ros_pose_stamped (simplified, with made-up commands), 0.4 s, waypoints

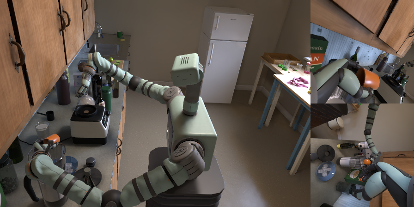R 537 -252 421, 57 10 -82, -18 98 0, 33, tips 12 17 104, 18 62 105, 3 62 105. L 589 54 344, -33 -89 -31, -94 34 2, 42, tips 12 -12 104, 18 -67 105, 3 -66 105. Base. Camera 215 881 1036, -6 -86 -50, -100 3 7
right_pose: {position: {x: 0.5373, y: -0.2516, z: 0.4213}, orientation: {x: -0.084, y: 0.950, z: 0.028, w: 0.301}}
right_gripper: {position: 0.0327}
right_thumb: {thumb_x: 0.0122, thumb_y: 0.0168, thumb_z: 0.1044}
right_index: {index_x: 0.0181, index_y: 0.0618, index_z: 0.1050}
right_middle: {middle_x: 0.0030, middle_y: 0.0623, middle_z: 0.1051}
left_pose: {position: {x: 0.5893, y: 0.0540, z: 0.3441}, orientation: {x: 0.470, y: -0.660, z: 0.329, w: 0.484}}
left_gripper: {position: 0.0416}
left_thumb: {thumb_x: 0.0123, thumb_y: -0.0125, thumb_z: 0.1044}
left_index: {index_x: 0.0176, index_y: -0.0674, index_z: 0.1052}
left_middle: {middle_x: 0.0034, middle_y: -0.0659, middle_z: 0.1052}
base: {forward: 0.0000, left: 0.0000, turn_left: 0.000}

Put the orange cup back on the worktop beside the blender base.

right_pose: {position: {x: 0.5366, y: -0.2522, z: 0.4208}, orientation: {x: -0.083, y: 0.950, z: 0.028, w: 0.301}}
right_gripper: {position: 0.0330}
right_thumb: {thumb_x: 0.0123, thumb_y: 0.0165, thumb_z: 0.1044}
right_index: {index_x: 0.0181, index_y: 0.0619, index_z: 0.1050}
right_middle: {middle_x: 0.0031, middle_y: 0.0624, middle_z: 0.1050}
left_pose: {position: {x: 0.5987, y: 0.0730, z: 0.3546}, orientation: {x: 0.399, y: -0.534, z: 0.405, w: 0.625}}
left_gripper: {position: 0.0279}
left_thumb: {thumb_x: 0.0132, thumb_y: -0.0264, thumb_z: 0.1025}
left_index: {index_x: 0.0170, index_y: -0.0575, index_z: 0.1041}
left_middle: {middle_x: 0.0041, middle_y: -0.0615, middle_z: 0.1045}
base: {forward: 0.0001, left: -0.0001, turn_left: 0.000}
